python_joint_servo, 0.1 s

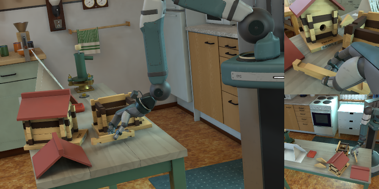R joints 66 55 125 -52 57, 310 -469 33, 63 -18 -75, -32 -95 -3, 11, tips 15 34 125, 24 61 125, 7 60 126. Torso joints 657. Base. Camera 1420 547 550, -76 -60 -24, -59 80 -11
arm.servo_j([1.158, 0.967, 2.177, -0.915, 1.000])
arm.gripper.move(0.011)
arm.move_thumb(0.015, 0.034, 0.125)
arm.move_index(0.024, 0.061, 0.125)
arm.move_middle(0.007, 0.060, 0.126)
torso.move(0.657)
base.move(0.000, 0.000, 0.000)

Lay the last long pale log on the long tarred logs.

arm.servo_j([1.205, 0.804, 2.236, -0.789, 1.018])
arm.gripper.move(0.000)
arm.move_thumb(0.016, 0.045, 0.122)
arm.move_index(0.023, 0.057, 0.124)
arm.move_middle(0.006, 0.055, 0.124)
